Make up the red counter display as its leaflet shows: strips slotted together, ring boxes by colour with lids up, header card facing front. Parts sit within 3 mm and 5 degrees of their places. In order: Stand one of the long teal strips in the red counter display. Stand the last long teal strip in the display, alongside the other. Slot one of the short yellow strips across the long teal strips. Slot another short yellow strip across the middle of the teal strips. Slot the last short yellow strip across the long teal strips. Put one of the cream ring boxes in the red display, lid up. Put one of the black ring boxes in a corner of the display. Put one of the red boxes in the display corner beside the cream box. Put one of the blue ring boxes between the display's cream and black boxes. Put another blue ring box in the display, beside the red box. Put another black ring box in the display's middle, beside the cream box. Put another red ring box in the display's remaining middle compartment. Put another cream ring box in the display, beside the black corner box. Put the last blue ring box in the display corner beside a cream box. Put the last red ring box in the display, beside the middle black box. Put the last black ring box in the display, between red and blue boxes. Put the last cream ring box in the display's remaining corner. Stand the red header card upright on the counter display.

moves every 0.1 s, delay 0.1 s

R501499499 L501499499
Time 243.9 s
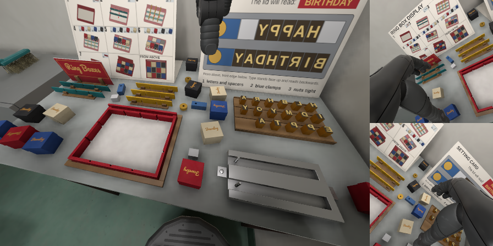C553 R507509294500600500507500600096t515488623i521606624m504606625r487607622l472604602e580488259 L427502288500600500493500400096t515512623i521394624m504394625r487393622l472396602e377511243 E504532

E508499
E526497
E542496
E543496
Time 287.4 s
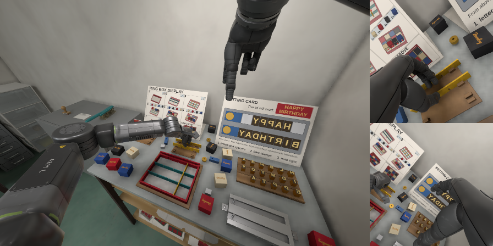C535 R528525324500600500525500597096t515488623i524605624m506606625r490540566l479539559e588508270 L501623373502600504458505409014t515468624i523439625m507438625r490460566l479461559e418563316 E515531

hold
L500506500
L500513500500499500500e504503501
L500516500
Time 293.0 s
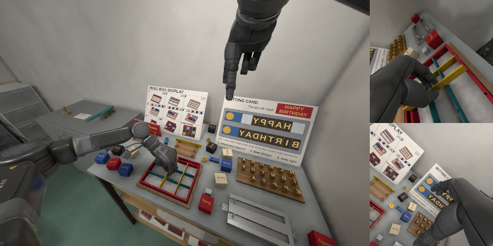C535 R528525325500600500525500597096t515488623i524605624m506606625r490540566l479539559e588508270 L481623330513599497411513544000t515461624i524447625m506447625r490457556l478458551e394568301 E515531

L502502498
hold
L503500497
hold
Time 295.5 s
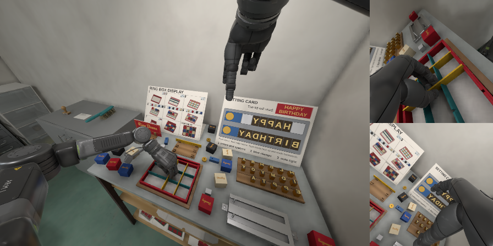C535 R528526325500600500525500597096t515488623i524605624m506606625r490540566l479539559e588508270 L482629330513599497411513544000t515461624i523446625m506448625r490457556l478458551e394570301 E515531

Lt500501500i500499500m500499500
Lt500502500i500498500m500498500
Lt500503500i500498500m500498500
Lt500506500i500495500m500493500r500501501l500501501
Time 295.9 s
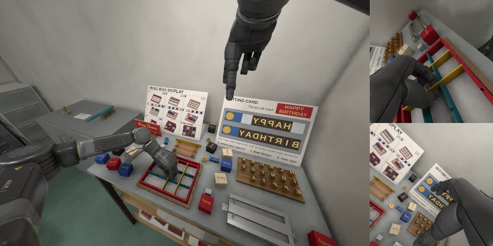C535 R528525325500600500525500597096t515488623i524605624m506606625r490540566l479539559e588508270 L482630330513599497411513544002t515462624i524444625m506446625r490457556l478458551e394570301 E515531

Lt500504500i500495500r500503503l501502503
Lr500502506l501502505
Ll500501503
L501496499t501501500r500500503l500500502
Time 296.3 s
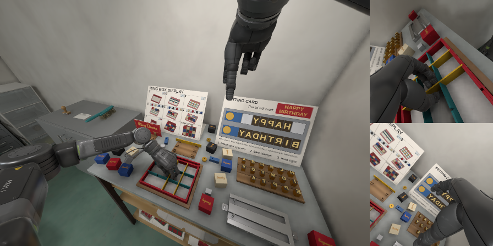C535 R528525325500600500525500597096t515488623i524605624m506606625r490540566l479539559e588508270 L481630330513599497411513544013t514467624i524439625m506439625r490460559l479460554e394570301 E515531

L501485499r500500502l500500502
L501472500r500500502
L505461508r500500502
L509457516r500500502l500500502
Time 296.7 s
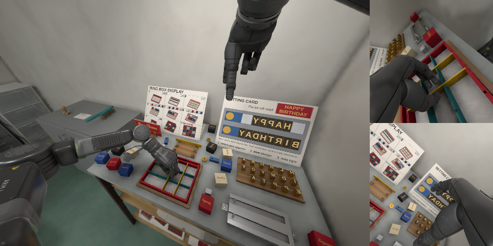C535 R528525325500600500525500597096t515488623i524605624m506606625r490540566l479539559e588508270 L482625330513599497411513544014t515468624i524439625m506439625r490460563l478461557e394569301 E515531

L511468520499494501500r500500502
L510482519499488501500e506491506
L508493516499483501500l501500501e500492501
L507495514500481501500
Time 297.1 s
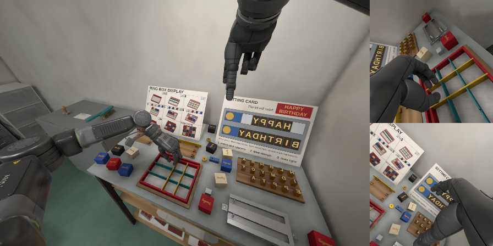C535 R528525325500600500525500597096t515488623i524605624m506606625r490540566l479539559e588508270 L485612337513599497408513537014t515468624i524439625m506439625r490460565l478461559e397565304 E515531

L507496513500481501500
L508496514500481500500
L508496515500481500500
L508497516500480501500
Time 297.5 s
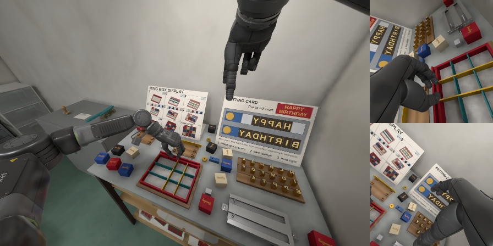C535 R528525325500600500525500597096t515488623i524605624m506606625r490540566l479539559e588508270 L488611344512599500401512511014t515468624i524439625m506439625r490460566l479461559e397563304 E515531

L509497517499480501500
L510497517499481501500
L510497519500481501500e509491507
L510498519500481501500e509490507
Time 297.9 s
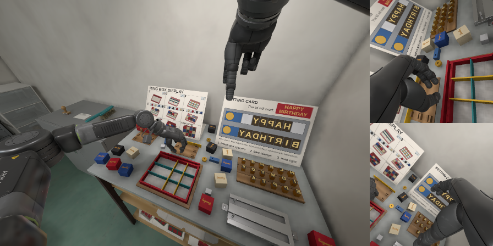C535 R528525325500600500525500597096t515488623i524605624m506606625r490540566l479539559e588508270 L491610351511599501402511484014t515468624i524439625m506439625r490460566l479461559e398561305 E515531

L510498520500480501500
L511499520500480501500
L510499520500480501500
L510500518500481501500
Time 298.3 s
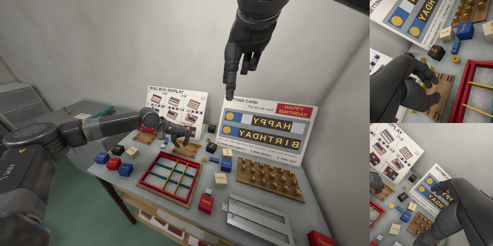C535 R528525325500600500525500597096t515488623i524605624m506606625r490540566l479539559e588508270 L495610360508600503410509458014t515468624i524439625m506439625r490460566l479461559e402557308 E515531

L509500517500481501500
L509500517500480501500
L509500516500480501500e517494509
L508501515499480501500e518495509
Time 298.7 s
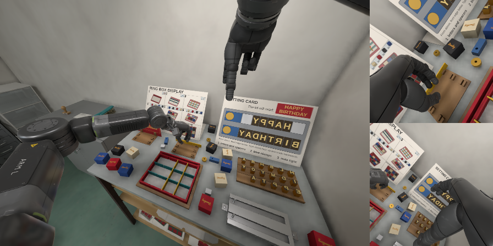C535 R528525325500600500525500597096t515488623i524605624m506606625r490540566l479539559e588508270 L498611367506600504424507435014t515468624i524439625m506439625r490460566l479461559e408556312 E515531

L507502514499480501500e517497508
L507502513500481501500
L507502512500482501500
L508504513500484501500
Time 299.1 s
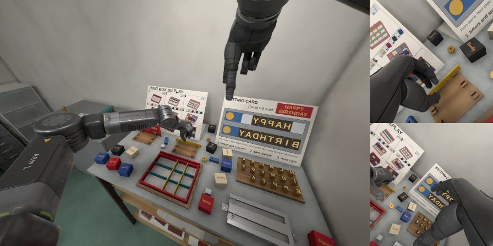C535 R528525324500600500525500597096t515488623i524605624m506606625r490540566l479539559e588508270 L501612373504600504445506417014t515468624i524439625m506439625r490460566l479461559e415554315 E515531

L510511518500490501500
L511519521
L507524515
L503523506
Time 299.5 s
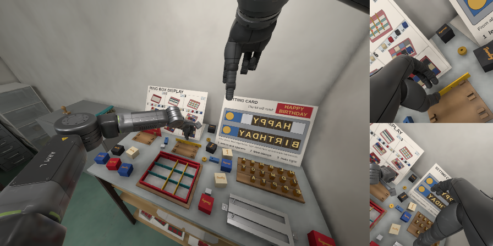C535 R528525324500600500525500597096t515488623i524605624m506606625r490540566l479539559e588508270 L504616381502600504458505410014t515468624i524439625m506439625r490460566l479461559e424557319 E515531

L501515500
hold
hold
L500498499
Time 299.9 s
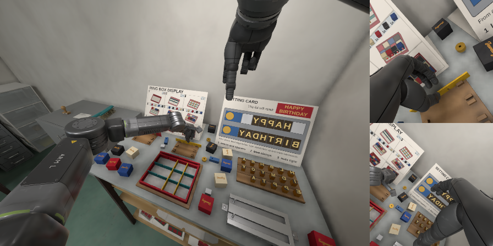C535 R528525324500600500525500597096t515488623i524605624m506606625r490540566l479539559e588508270 L505623383502600504457505410014t515468624i524439625m506439625r490460566l479461559e426561319 E515531

hold
L500502500500499500500
L499509501500497500500e503502500
L499514500e505505501
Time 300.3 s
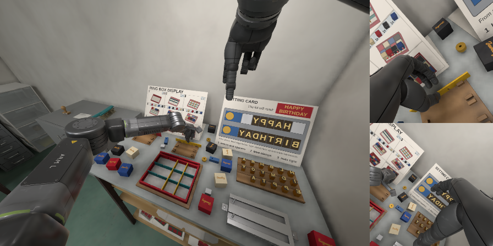C535 R528525324500600500525500597096t515488623i524605624m506606625r490540566l479539559e588508270 L505624383502600504458505409014t515468624i524439625m506439625r490460566l479461559e426561319 E515531

L500515500e503506500
L501511499
L500505499
hold
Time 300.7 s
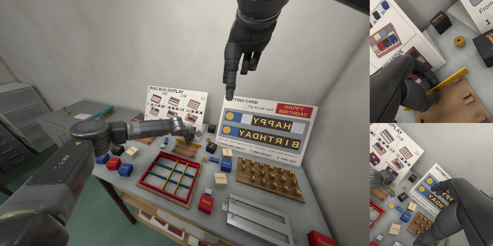C535 R528525324500600500525500597096t515488623i524605624m506606625r490540566l479539559e588508270 L504630383502600504460505409014t515468624i524439625m506439625r490460566l479461559e427563319 E515531

hold
Lt500496500i500504500m500505500
hold
Lt500496500i500505500m500505500
Lt500496500i500505500m500505500
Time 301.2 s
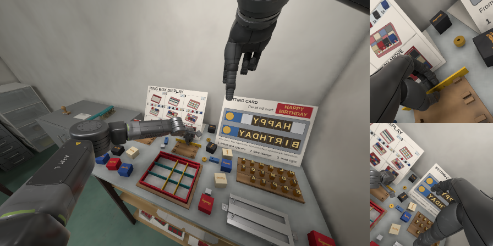C535 R528525324500600500525500597096t515488623i524605624m506606625r490540566l479539559e588508270 L504630383502600504460505409008t515465624i524442625m506442625r490460566l479461559e427563319 E515531

Lt500496500i500505500m500505500
Lt499500500i500505500m500505500
Lt500498499i500501499m500500499
L501499499t500493497i499502498m500501498r500500498l500500499
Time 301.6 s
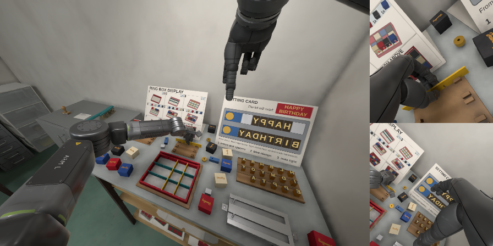C535 R528525324500600500525500597096t515488623i524605624m506606625r490540566l479539559e588508270 L504630383502600504460505409001t515464625i524447626m506448626r490460566l479461559e427563319 E515531

Lt501488496i499502498m500503498r500500497l500500497
hold
L501491499i499503499r500500497l501500497
L501478499i499504499m499504498r500500497
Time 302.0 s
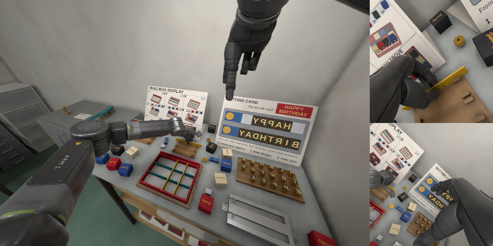C535 R528525324500600500525500597096t515488623i524605624m506606625r490540566l479539559e588508270 L504630383502600504460505409000t515461624i524447625m507448625r490460563l479461557e427563319 E515531

L498464496l501499498
L493455489r500500497l500500498
L489458483500502500500i499505498l500500498e480477494
L486471480500508500500
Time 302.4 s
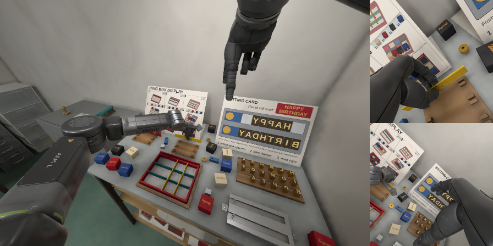C535 R528525324500600500525500597096t515488623i524605624m506606625r490540566l479539559e588508270 L503618382502600505460505409000t515461624i523447625m506448625r490460560l479460554e424558318 E515531

L486486480500513500500r500499498l500499498
L488493483500517500500
L491495485500519500500
L491496486499520500500r499499499l500499499
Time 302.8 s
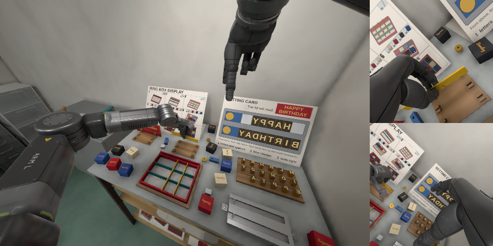C535 R528526325500600500525500597096t515488623i524605624m506606625r490540566l479539559e588508270 L498610375503600505446506416000t515461624i523447625m506448625r491460558l479460552e414554315 E515531

L490496485499520500500
L489496484500520500500
L488497482500520500500r500498499
L488498481500520500500
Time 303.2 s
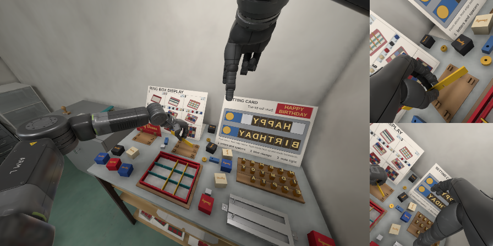C535 R528526325500600500525500597096t515488623i524605624m506606625r490540566l479539559e588508270 L494609369504600504425505434000t515461624i523447625m506448625r490459557l478459551e407554311 E515531

L488498481500520500500
L487498480500520500500e485503490
L486498479500520500500e487502491
L486499479500520500500
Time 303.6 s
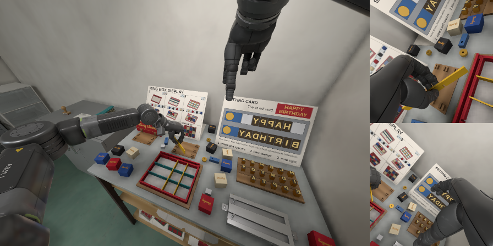C535 R528526325500600500525500597096t515488623i524605624m506606625r490540566l479539559e588508270 L489609361505600503410506457000t515461624i523447625m506448625r490457556l478459551e401556307 E515531

L487500480499520500500
L487500481499519500500
L487500481500520500500
L488500482500520501500
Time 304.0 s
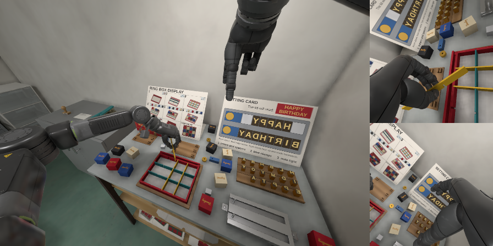C535 R528525325500600500525500597096t515488623i524605624m506606625r490540566l479539559e589508270 L483609353506600501402506483000t515461624i523447625m506448625r490457556l478459551e396558304 E515531

L489501483500520501500
L490501484500519500500
L490502485499519500500
L491502486499520500500
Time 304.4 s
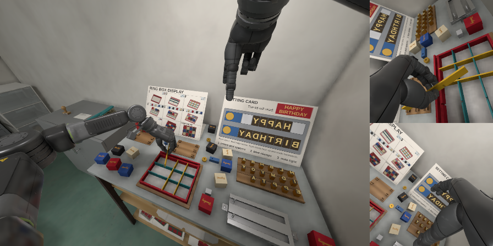C535 R528525325500600500525500597096t515488623i524605624m506606625r490540566l479539559e589508270 L478609347505600500401505511000t515461624i523447625m506448625r490457556l478459551e394560302 E515531

L491503486500519501500e502499502
L492503486500518500500
L490507484500513500500
L487515479
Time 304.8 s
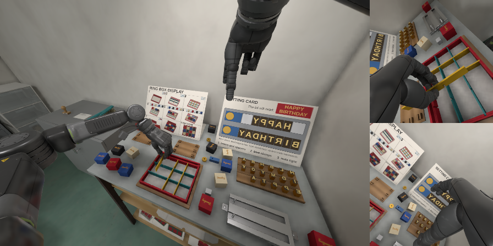C535 R528525325500600500525500597096t515488623i524605624m506606625r490540566l479539559e589508270 L475611341505600498407505536000t515461624i523447625m506448625r490457556l478459551e395561302 E515531

L487522480500502501500
L492524488
L498519495
hold
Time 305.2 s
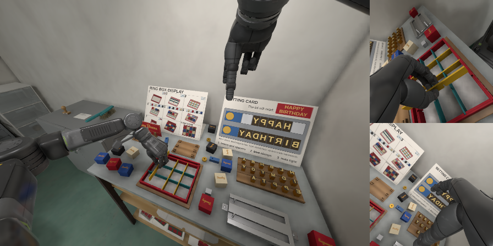C535 R528525324500600500525500597096t515488623i524605624m506606625r490540566l479539559e589508270 L470619335505600498409505542000t515461624i523447625m506448625r490457556l478459551e391563299 E515531

L501502499
L501499499
hold
L500499499
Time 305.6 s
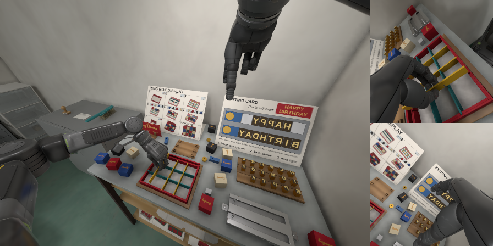C535 R528525325500600500525500597096t515488623i524605624m506606625r490540566l479539559e589508270 L470622335504600498409505542000t515461624i523447625m506448625r490457556l478459551e391564299 E515531

L499500500499499497500
L498502500498499495500
L497503500498499494500
L498503500498499495500
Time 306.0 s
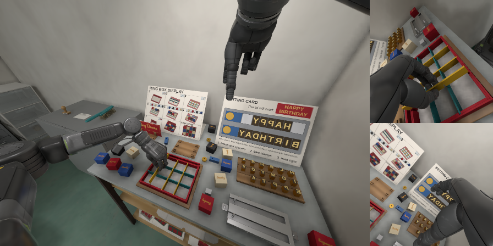C535 R528525325500600500525500597096t515488623i524605624m506606625r490540566l479539559e588508270 L469622335509600496409510541000t515461624i523447625m506448625r490457556l478459551e390565298 E515531

L499503500499499497500
L501503499
L501502498
L502501497
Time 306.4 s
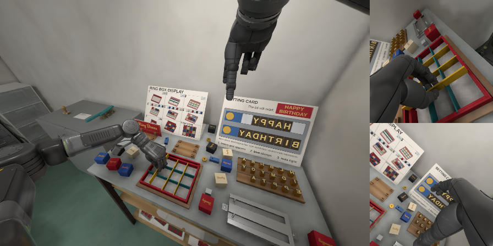C535 R528525325500600500525500597096t515488623i524605624m506606625r490540566l479539559e589508270 L469624335513599495409514540000t515461624i523447625m506448625r490457556l478459551e390567297 E515531

L503500497
hold
L501500499
L500500501
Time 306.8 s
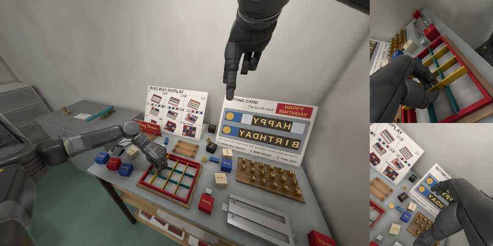C535 R528525325500600500525500597096t515488623i524605624m506606625r490540566l479539559e589508270 L470624335513599495409514540000t515461624i523447625m506448625r490457556l478459551e390567297 E515531

L499499501
L498499500
L499499499
L501500498
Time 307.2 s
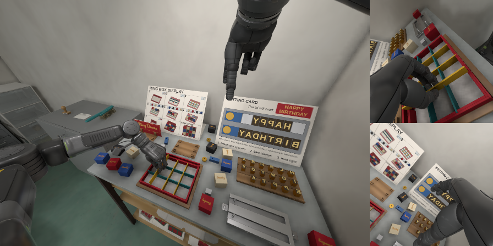C535 R528525325500600500525500597096t515488623i524605624m506606625r490540566l479539559e589508270 L469625335513599495409514540000t515461624i523447625m506447625r490457556l478459551e390567297 E515531

L502501498
L502501498
L502501499
L501501499
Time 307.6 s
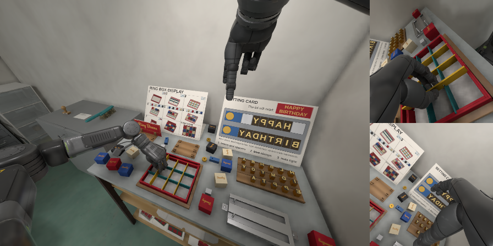C535 R528525325500600500525500597096t515488623i524605624m506606625r490540566l479539559e589508270 L469625335513599495409514540000t515461624i523447625m506448625r490457556l478459551e390567297 E515531

hold
L500499499
hold
hold
L500501499
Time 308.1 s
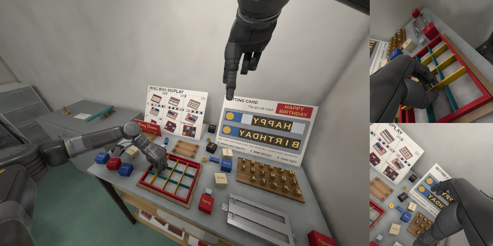C535 R528525325500600500525500597096t515488623i524605624m506606625r490540566l479539559e589508270 L469626335513599495409514540000t515461624i523447625m506448625r490457556l478459551e390568297 E515531

L500504499m500505497
L501507499
L500507499e501499501
L500507499
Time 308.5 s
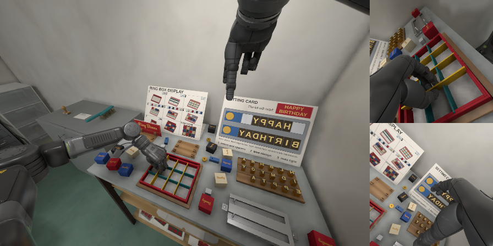C535 R528525325500600500525500597096t515488623i524605624m506606625r490540566l479539559e588508270 L469628335513599495409514540000t515461624i523447625m506448624r490457556l478459551e390568297 E515531

L500505499t501493498i499503499m499504498
Lt500498500i500501500m500501500
Lt500501500i500499500m500499500
L500501499t500501500i500499500
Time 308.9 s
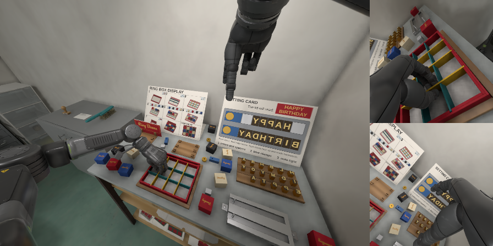C535 R528525325500600500525500597096t515488623i524605624m506606625r490540566l479539559e588508270 L469630335513599495409514540000t515461624i523447625m506447625r490457556l478459551e390568297 E515531

Lt500502500i500498500m500498500
L501500499t500503500i500498500m500498500
Lt500506500i500495500m500494500r500501501l500501501
Lt500508501i500495500m500494500r500501502l501502503
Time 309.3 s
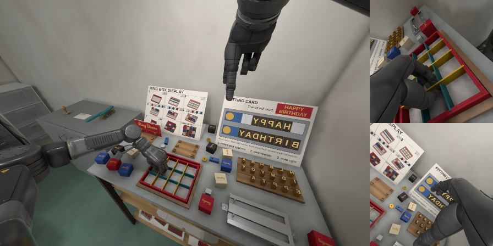C535 R528525325500600500525500597096t515488623i524605624m506606625r490540566l479539559e589508270 L469630335513599495409514540002t515462624i524444625m506445625r490457556l478459551e390568298 E515531

Lt500509501i500496500r500502506l500502505
Lt500509501i500498500r500501504
L500497499t500509501l500500502
L500486499r500500502l501500502
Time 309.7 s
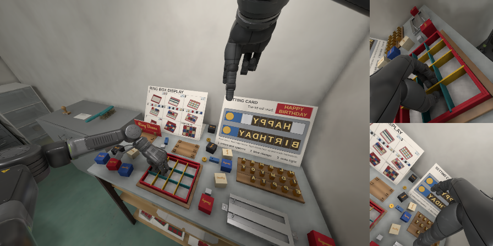C535 R528525325500600500525500597096t515488623i524605624m506606625r490540566l479539559e588508270 L469630335513599495409514540012t515467623i524439625m506439625r490459561l478461555e390568298 E515531

L501472499t500506501
L509459501t500498500r500500502
L518455504t500500501i500494500m500494500r500500502l500500502
L529464506500497500500t500505500i500489500m500489500r500500502e514488515
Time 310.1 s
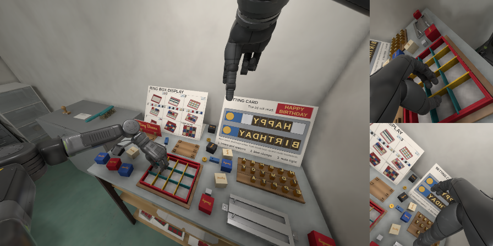C535 R528525325500600500525500597096t515488623i524605624m506606625r490540566l479539559e589508270 L470621335513599495409514540020t515474624i524439625m506439625r490459563l479461557e390566297 E515531

L535477508499493500500t500512500i500484500m500484500r500500502l500500502
L531489507499488501500t500515499i500484500m500484500
L524493506499484501500t500511500r500501501
L520495504500481501500
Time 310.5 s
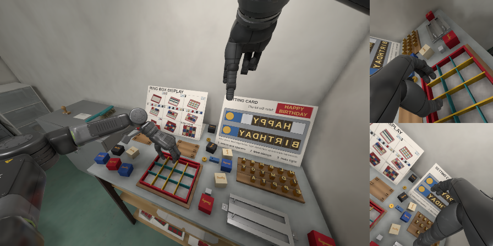C535 R528525325500600500525500597096t515488623i524605624m506606625r490540566l479539559e588508270 L482611338512599495406513532045t515483624i524423625m506423625r490459565l478461559e395562303 E515531

L521495504500480501500t500502500
L522496504500480502500
L524497505499480502500
L525497506499480501500e510489508
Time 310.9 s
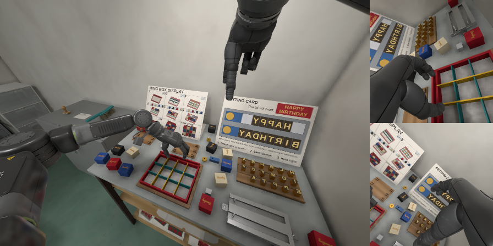C535 R528525324500600500525500597096t515488623i524605624m506606625r490540566l479539559e588508270 L490610341511599497401511506056t515489624i524418625m506417625r490460566l479461560e397560304 E515531

L526497506500480501500
L527497506500480501500
L529497505500480501500
L530498506499480501500
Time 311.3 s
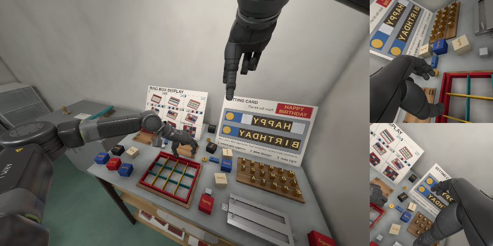C535 R528525325500600500525500597096t515488623i524605624m506606625r490540566l479539559e588508270 L500609344510600499403509478056t515489624i524418625m506417625r490460566l479461560e402556308 E515531

L531498507499480501500
L532498508500480501500
L531499507500480502500
L531499507499480502500e536494514
